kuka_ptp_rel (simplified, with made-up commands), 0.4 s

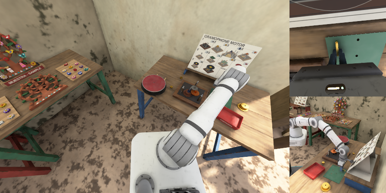R joints 48 68 53 0 59 -11, 542 -537 19, 0 1 -100, -60 -80 0, 8. Torso joints 539. Base. Camera -3 146 741, 58 -2 -81, -4 -100 0

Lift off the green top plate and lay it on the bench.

PTP_REL {A1 0.17, A2 0.06, A3 0.24, A4 0.50, A5 -0.59, A6 -0.45}
GRIP(21.6)
